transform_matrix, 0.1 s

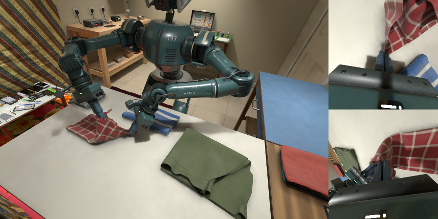R 558 -45 863, 10 51 -85, 2 -86 -51, 2. L 513 61 789, 33 -40 -86, -76 -65 1, 2. Base. Camera 889 336 1275, -73 -27 -62, -40 91 7
right matrix: 0.994 0.025 0.103 0.558 -0.031 -0.860 0.509 -0.045 0.101 -0.509 -0.855 0.863; gripper: 0.002
left matrix: 0.563 -0.758 0.329 0.513 -0.644 -0.652 -0.401 0.061 0.518 0.014 -0.855 0.789; gripper: 0.002
base: 0.000 0.000 0.000

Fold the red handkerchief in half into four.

right matrix: 0.996 0.027 0.090 0.558 -0.024 -0.851 0.524 -0.050 0.091 -0.524 -0.847 0.863; gripper: 0.004
left matrix: 0.618 -0.724 0.307 0.513 -0.622 -0.689 -0.373 0.051 0.481 0.040 -0.876 0.804; gripper: 0.003
